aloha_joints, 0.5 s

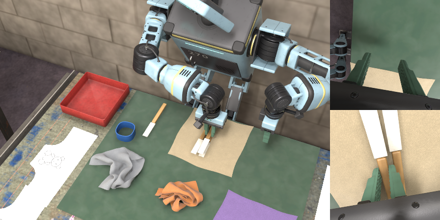R joints 131 -12 -95 72 101 -86 83, 456 147 888, -1 1 -100, 1 -100 -1, 15. L joints 140 74 -93 120 -78 100 -42, 417 360 948, -1 0 -100, 100 0 -1, 50. Torso joints 331. Base. Camera 1398 460 2158, -58 -31 -75, -44 90 -3
[2.439, 1.285, -1.619, 2.099, -1.360, 1.746, -0.738, 0.45, 2.285, -0.202, -1.653, 1.264, 1.760, -1.504, 1.444, 0.14, 0.331, 0.000, 0.000, 0.000]

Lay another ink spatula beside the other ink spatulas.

[2.439, 1.285, -1.619, 2.099, -1.360, 1.746, -0.738, 0.45, 2.274, -0.206, -1.660, 1.265, 1.750, -1.495, 1.448, 0.09, 0.331, 0.000, 0.000, 0.000]
